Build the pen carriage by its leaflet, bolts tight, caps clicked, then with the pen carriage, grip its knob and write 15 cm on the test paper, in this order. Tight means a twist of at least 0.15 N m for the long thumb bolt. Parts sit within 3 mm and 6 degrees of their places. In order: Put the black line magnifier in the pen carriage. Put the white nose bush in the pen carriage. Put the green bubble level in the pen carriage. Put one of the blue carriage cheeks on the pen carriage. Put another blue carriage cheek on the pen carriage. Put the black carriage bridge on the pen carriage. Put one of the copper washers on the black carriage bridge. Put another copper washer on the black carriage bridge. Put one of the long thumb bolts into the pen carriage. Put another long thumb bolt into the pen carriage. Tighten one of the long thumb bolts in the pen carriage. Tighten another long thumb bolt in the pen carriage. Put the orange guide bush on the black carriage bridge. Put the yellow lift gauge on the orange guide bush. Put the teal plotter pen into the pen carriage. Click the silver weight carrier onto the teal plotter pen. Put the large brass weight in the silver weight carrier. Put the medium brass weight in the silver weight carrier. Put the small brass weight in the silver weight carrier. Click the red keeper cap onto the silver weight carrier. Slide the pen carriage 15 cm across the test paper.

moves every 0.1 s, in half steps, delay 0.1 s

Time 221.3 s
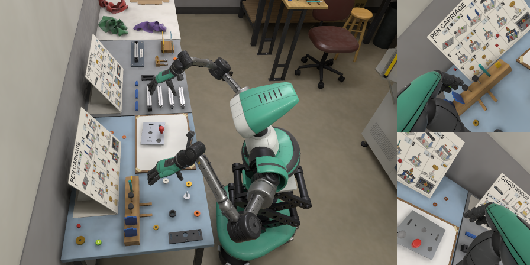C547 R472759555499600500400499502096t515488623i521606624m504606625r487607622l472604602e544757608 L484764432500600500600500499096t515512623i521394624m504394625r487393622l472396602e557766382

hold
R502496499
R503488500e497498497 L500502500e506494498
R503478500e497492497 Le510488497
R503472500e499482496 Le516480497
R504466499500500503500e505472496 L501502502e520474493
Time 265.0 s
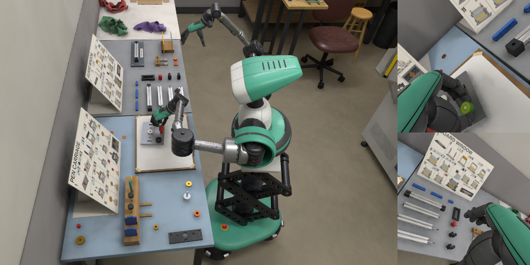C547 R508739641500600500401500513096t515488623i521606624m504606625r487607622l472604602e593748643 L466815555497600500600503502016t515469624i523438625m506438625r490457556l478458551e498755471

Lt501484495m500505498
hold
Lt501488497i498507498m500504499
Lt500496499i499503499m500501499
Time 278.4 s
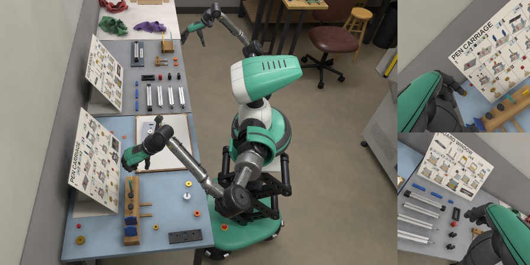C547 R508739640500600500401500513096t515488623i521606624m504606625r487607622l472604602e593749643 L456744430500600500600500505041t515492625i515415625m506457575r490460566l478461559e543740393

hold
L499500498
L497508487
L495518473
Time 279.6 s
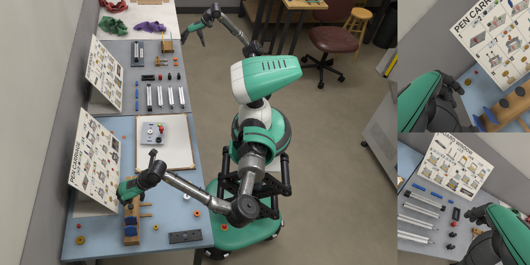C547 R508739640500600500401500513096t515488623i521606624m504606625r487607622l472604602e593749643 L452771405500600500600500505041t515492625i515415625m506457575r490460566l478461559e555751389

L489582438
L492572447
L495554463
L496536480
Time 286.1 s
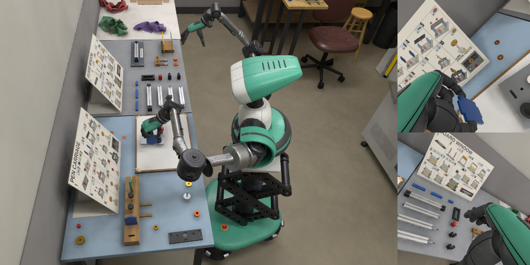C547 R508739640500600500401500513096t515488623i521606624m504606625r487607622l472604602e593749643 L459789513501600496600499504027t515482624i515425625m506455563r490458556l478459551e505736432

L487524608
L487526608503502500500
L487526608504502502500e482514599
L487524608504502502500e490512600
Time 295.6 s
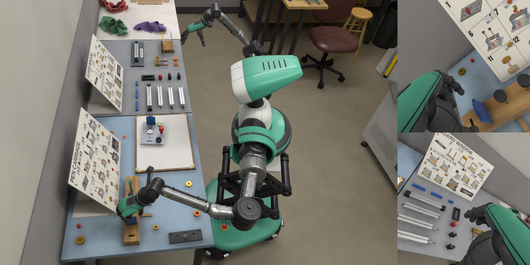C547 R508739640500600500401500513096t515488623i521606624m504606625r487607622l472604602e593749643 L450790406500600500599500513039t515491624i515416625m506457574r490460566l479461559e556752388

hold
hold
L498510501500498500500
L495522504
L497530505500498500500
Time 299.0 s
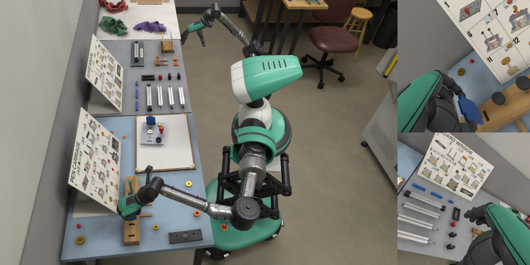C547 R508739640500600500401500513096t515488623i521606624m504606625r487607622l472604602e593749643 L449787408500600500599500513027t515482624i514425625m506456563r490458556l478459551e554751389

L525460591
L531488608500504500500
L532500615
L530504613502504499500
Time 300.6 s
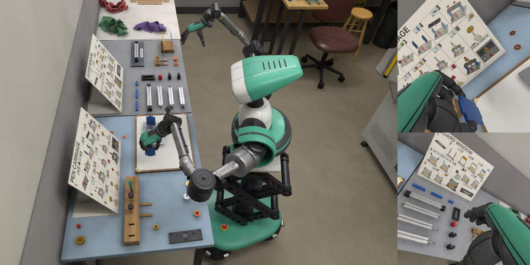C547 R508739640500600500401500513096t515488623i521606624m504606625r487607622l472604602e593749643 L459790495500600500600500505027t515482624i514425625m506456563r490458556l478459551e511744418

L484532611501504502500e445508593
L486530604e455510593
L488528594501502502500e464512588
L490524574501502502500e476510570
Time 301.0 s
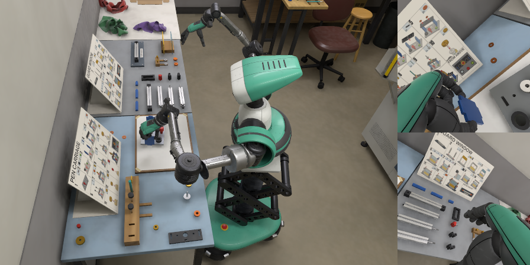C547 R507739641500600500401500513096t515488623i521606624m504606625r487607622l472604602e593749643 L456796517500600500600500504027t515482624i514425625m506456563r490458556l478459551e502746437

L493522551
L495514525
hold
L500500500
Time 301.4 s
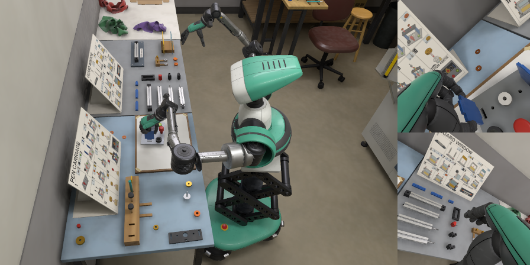C547 R508739641500600500401500513096t515488623i521606624m504606625r487607622l472604602e593749643 L455800526499600500600501503027t515482624i514425625m506456563r490458556l478459551e500747443

hold
hold
L498508501503500497500
L498516501505500496500
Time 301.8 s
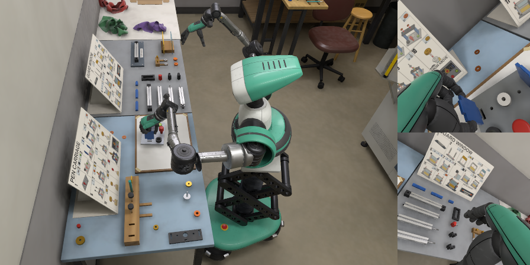C547 R508739640500600500401500513096t515488623i521606624m504606625r487607622l472604602e593749643 L455800526499600500600501503027t515482624i514425625m506456563r490458556l478459551e500747443

L497518500
L499512498502500499500
L500506500
L500506500
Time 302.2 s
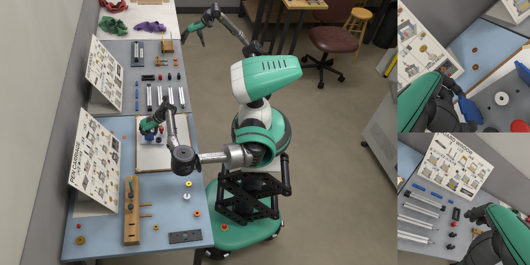C547 R508739640500600500401500513096t515488623i521606624m504606625r487607622l472604602e593749643 L454804526501600502600499503027t515482624i514425625m506456563r490458556l478459551e500749443

L500508500
L502510499
L502506499
hold
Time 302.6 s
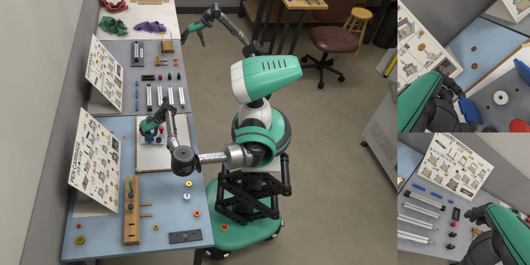C547 R508739640500600500401500513096t515488623i521606624m504606625r487607622l472604602e593749643 L454805526501600502600499503027t515482624i514425625m506456563r490458556l478459551e499750443

hold
L500500500t500485497i502516497r500499500
Lt500495499i501506499
Lt500501500i500499500r500501500
Lt500501500r500501500
Lt500501500i500498500
Lt500502500i500498500
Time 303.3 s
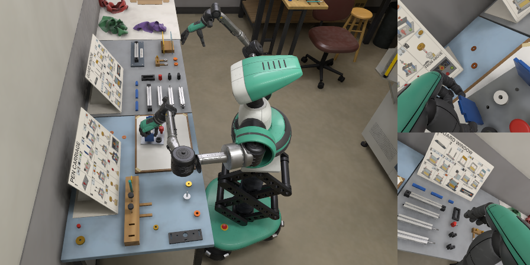C547 R508739640500600500401500513096t515488623i521606624m504606625r487607622l472604602e593749643 L454806526501600502600499503030t515485624i514423625m506456563r490458556l478459551e499750443

Lt500505500i500494500m500500502r500500501l500501501
Li500495500m500501506r500502503l501502503
Lt500503500m500502507r500501506l500502505
Lt501500500m500501507
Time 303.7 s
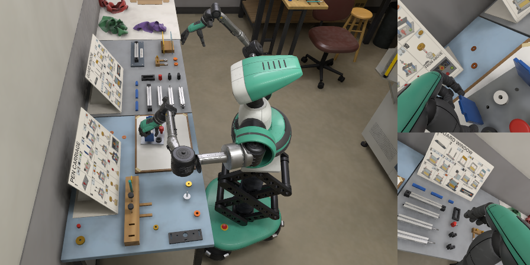C547 R508739640500600500401500513096t515488623i521606624m504606625r487607622l472604602e593749643 L454806526501600502600499503037t514489624i514418625m506456567r491460559l479460553e499750443

L500496500m500500505r500500503l500500502
L500484500m500499504r500500502l501500502
L500470500r500500502
L502458496l500500502
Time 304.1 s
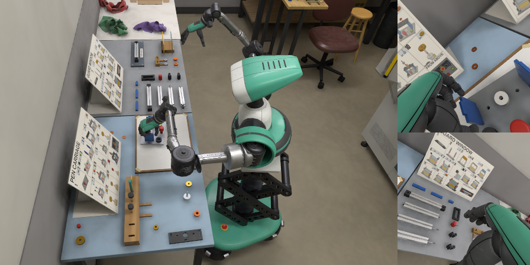C547 R508739640500600500401500513096t515488623i521606624m504606625r487607622l472604602e593749643 L454804526501600502600499503036t515489624i514418625m506457573r491460563l479461557e500750443

L504454492r499500502l500500502e505474488
L512464471
L520484452r500500502
L520504452r500500501
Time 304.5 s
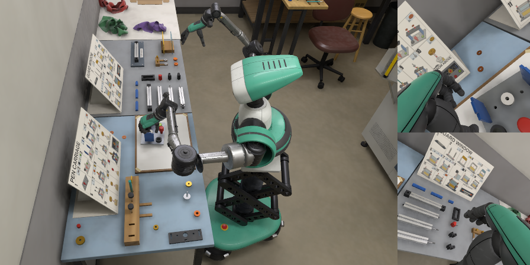C547 R508739641500600500401500513096t515488623i521606624m504606625r487607622l472604602e593749643 L456796523501600502600499503037t515489624i514418625m506456574r490460565l479461559e501746440

L513512468
L507510486
hold
hold
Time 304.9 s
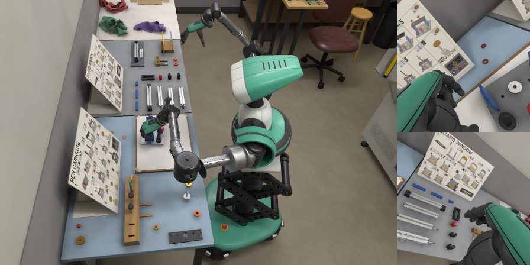C547 R508739640500600500401500513096t515488623i521606624m504606625r487607622l472604602e593749643 L458798517501600503600499503037t515489624i514418625m506456574r490460566l479461559e503747433

hold
hold
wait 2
L500500500t500503501i501497501
Lt499510501i500489501
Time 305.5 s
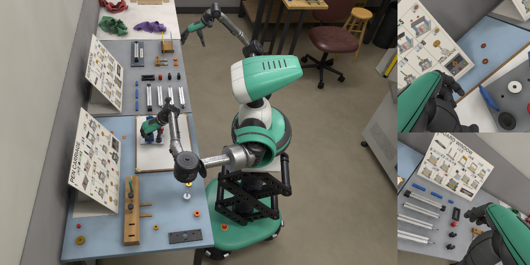C547 R508739640500600500401500513096t515488623i521606624m504606625r487607622l472604602e593749643 L458798517501600502600499503038t515489624i515417626m506456574r490460566l479461559e503747433

Lt500517500i501483500
Lt500519498i500482498
Lt500514498
Li500495498
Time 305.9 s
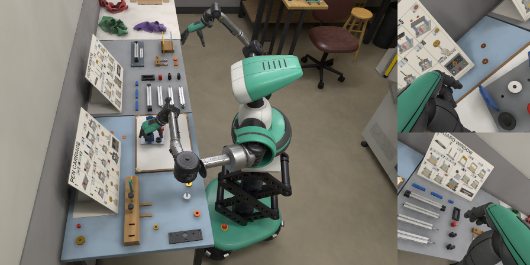C547 R508739640500600500401500513096t515488623i521606624m504606625r487607622l472604602e593749643 L458798517501600502600499503068t515510624i515397625m506456574r490460566l479461559e503747433

Li500497499
hold
hold
B500499506
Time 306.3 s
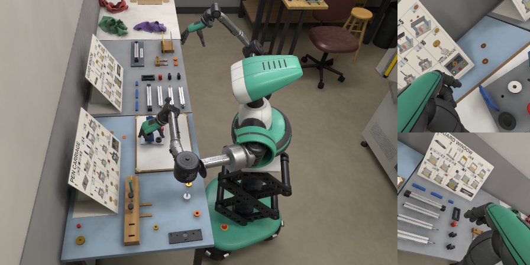C547 R508739640500600500401500513096t515488623i521606624m504606625r487607622l472604602e593749643 L458798517501600502600499503072t515512623i515395624m506456574r490460566l479461559e503747433

B498498516
B497497529
B495496540
B494495551
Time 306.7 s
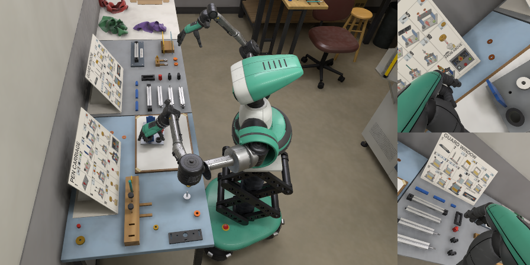C547 R502739636500600500400500507096t515488623i521606624m504606625r487607622l472604602e588749643 L459798511501600502600499508072t515512623i515394624m506456574r490460566l479461559e507747430

B493494560
B492493569
B491491576
B491491581
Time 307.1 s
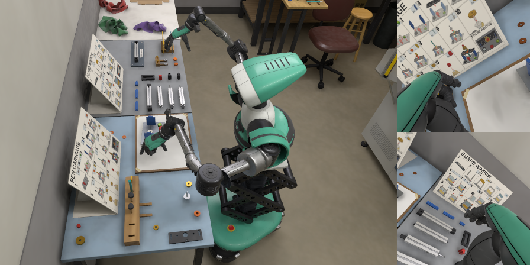C547 R482739618500600500401500487096t515488623i521606624m504606625r487607622l472604602e564749642 L466798486501600503596499528072t515512623i515394624m506456574r490460566l479461559e531747416

B491491584
B490491585
B490491585
B491491582
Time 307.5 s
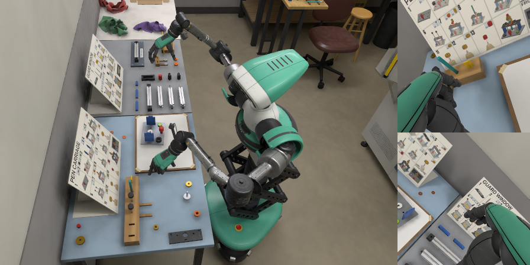C547 R465739593500600500407500464096t515488623i521606624m504606625r487607622l472604602e539749635 L480798461500600503587499550072t515512623i515394624m506456574r490460566l479461559e559747408

B491492578
B492492571
B493493563
B494494554
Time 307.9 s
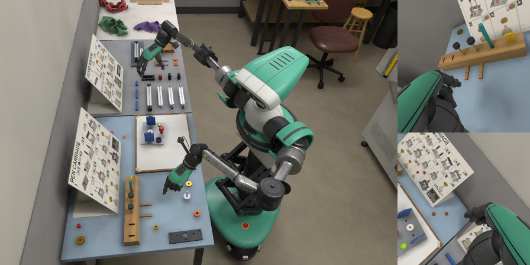C547 R455739568500600500416500446096t515488623i521606624m504606625r487607622l472604602e519749625 L496798442499600503575499566072t515512623i515394624m506456574r490460566l479461559e584747406

B495496544
B496497532
B497498519
hold
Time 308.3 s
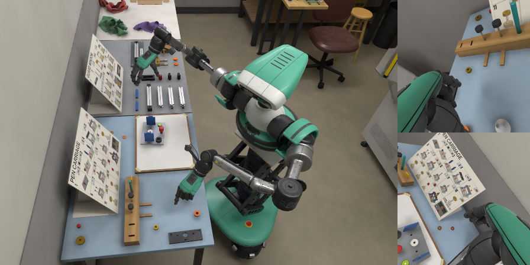C547 R452739556500600500421500438096t515488623i521606624m504606625r487607622l472604602e511749618 L505798434499600503568499573072t515512623i515394624m506456574r490460566l479461559e597747407

hold
hold
hold
hold
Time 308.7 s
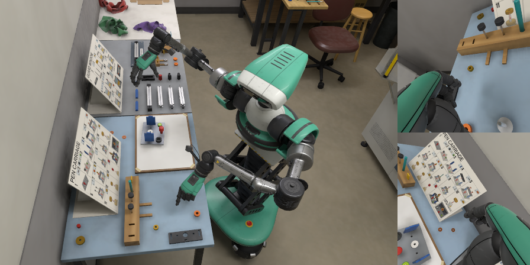C547 R452739556500600500421500438096t515488623i521606624m504606625r487607622l472604602e510749618 L506798434499600502568499573072t515512623i515394624m506456574r490460566l479461559e597747407

hold
L501500492500496500500t500498501i500502501
L502500480500492500500t500494502
L501504473500484500500i500504501
L501508473500476500500t500495501i500506501
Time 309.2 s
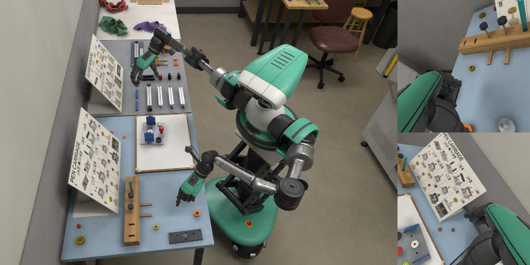C547 R452739556500600500421500438096t515488623i521606624m504606625r487607622l472604602e511749618 L506798432499600502565499576068t515509624i515396624m506456574r490460566l479461559e597747407

L501514467499468498500t500496500i500507501
L502518459499464498500t500495499i500509500
L503524451499462498500t500492499i500509497
L503528445497462500500t500490496i500506499
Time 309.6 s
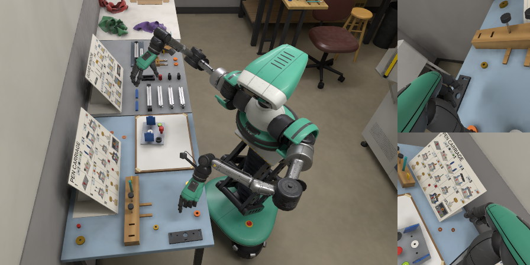C547 R452739556500600500421500438096t515488623i521606624m504606625r487607622l472604602e511749618 L506801424499600502547499588055t515502624i515407625m506456574r490460566l479461559e595749408

L503530445497462500500i500506493e488508505
L503532448499462498500t500495493i500505492e485508507
L501532449499462498500t500497494
L501534452499462498500t500496493i500502495
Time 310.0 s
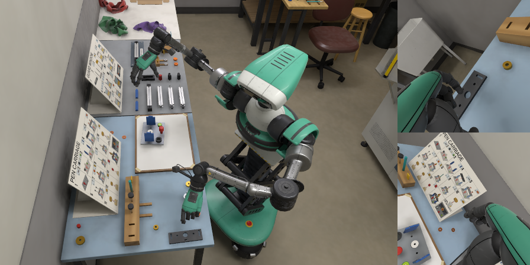C547 R452739556500600500421500438096t515488623i521606624m504606625r487607622l472604602e511749618 L507807413500600501522499598041t515492619i515416617m506456574r490460566l479461559e592751409

L501532455499462498500t500495498i500504499
L502530459500464500500t500498497i500502498
L501524465498468501500t500498499i500502500
L502522472497474500500t500495499i500504499m500500498r500500498l500500499
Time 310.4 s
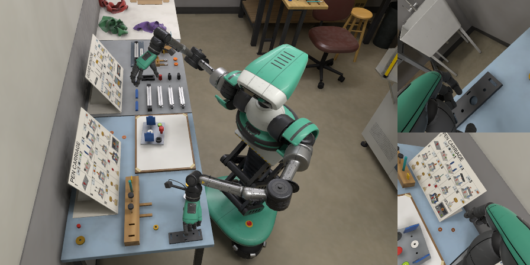C547 R452739556500600500421500438096t515488623i521606624m504606625r487607622l472604602e511749618 L507814405500600501496499600035t515488614i515419614m506456574r490460566l479461559e589755411

L500520479499482498500t499500500i500500499m500500501r500501500l501500500
L500520484500488500500t500502498i500498498m500500501r500500501
L501514492i500497499r500500501l500500501
L502504496
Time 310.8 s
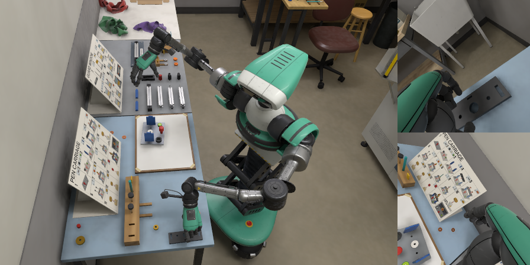C547 R452739556500600500421500438096t515488623i521606624m504606625r487607622l472604602e511749618 L507818400500600500484500599034t515487612i515419613m506456574r490460566l479461559e587758412

hold
hold
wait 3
L502500499
hold
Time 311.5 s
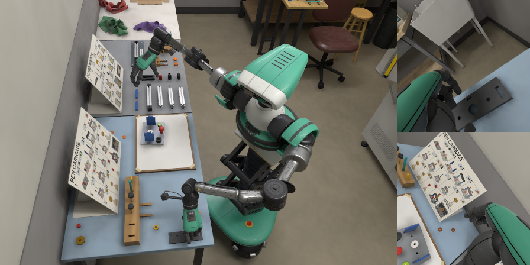C547 R452739556500600500421500438096t515488623i521606624m504606625r487607622l472604602e511749618 L507818400500600500484500599036t515488611i515419613m506456574r490460566l478461560e587757412

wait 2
L499506498
L499514496
L498522494e494502502
L499524496
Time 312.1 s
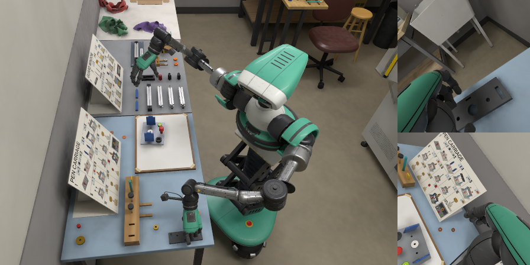C547 R452739556500600500421500438096t515488623i521606624m504606625r487607622l472604602e511749618 L507820400500600500484500599036t515488611i515419613m506456574r490460566l478461560e587758412

L497520497
L500516500
hold
L501504502
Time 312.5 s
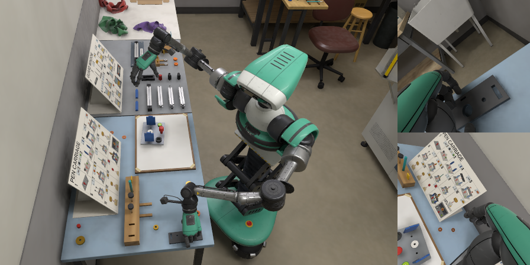C547 R452739556500600500421500438096t515488623i521606624m504606625r487607622l472604602e510749618 L507824399500600500484500599036t515488611i515419612m506456574r490460566l478461560e586759413

hold
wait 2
L500504500
Lt501494495i501505495
Lt502488495i502511495
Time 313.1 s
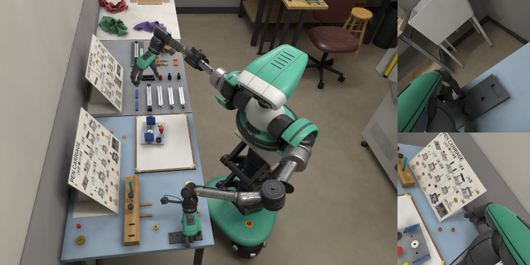C547 R452739556500600500421500438096t515488623i521606624m504606625r487607622l472604602e510749618 L507824399500600500484500599034t515487610i516420611m506456574r490460566l478461560e586759413

L500504500t500498500i500502500m500500499
Lt500497500i500502500m500500497r500500498l500500498
L500502500t500495500i500504499r500500497l501500497
L500504500m500500497r500500497
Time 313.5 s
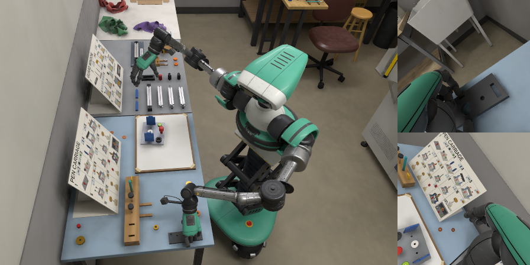C547 R452739556500600500421500438096t515488623i521606624m504606625r487607622l472604602e510749618 L507825399500600500484500599028t516483608i516424609m506456572r490460564l478461558e586760413

L500504500m500500497r500500497l501499497
Lm500500497r500500497
L500504500t501493497i501506497m500500497r500500497l501500498
Lm500500497r500500497l500500498
hold
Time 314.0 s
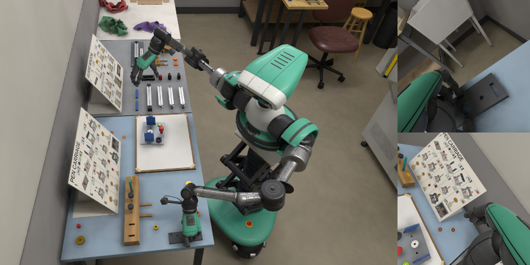C547 R452739556500600500421500438096t515488623i521606624m504606625r487607622l472604602e510749618 L507825399500600500484500599027t516482608i516424608m506456568r490460561l479460555e586760413

L500504500m500500497r500499497l500500498
hold
Lt500495499m500500497l500499498
L502504499
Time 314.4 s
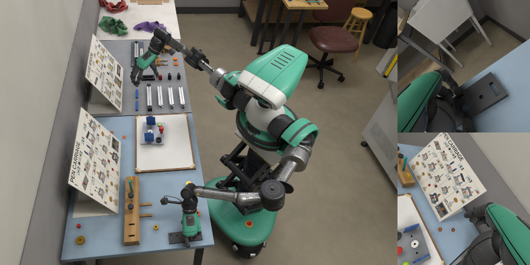C547 R452739556500600500421500438096t515488623i521606624m504606625r487607622l472604602e510749618 L507826399500600500484500599027t516482607i516424607m506456565r490459558l479460553e586760413

Lm500499498r500499499
hold
hold
L500506500r499499499l500499499
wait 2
L500490500
L501472504
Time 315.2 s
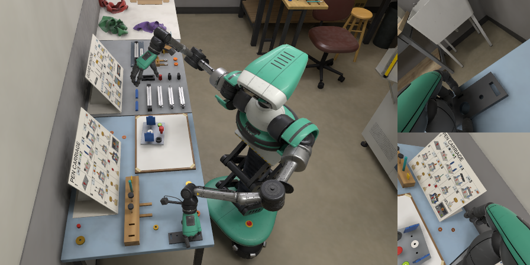C547 R452739556500600500421500438096t515488623i521606624m504606625r487607622l472604602e510749618 L507826399499600500484500599027t516482606i516424607m506455562r490458556l478458551e586760413

L498444520
L494426539
L493410556e484460509
L492408565t500493499i501507499r500499500e483456511
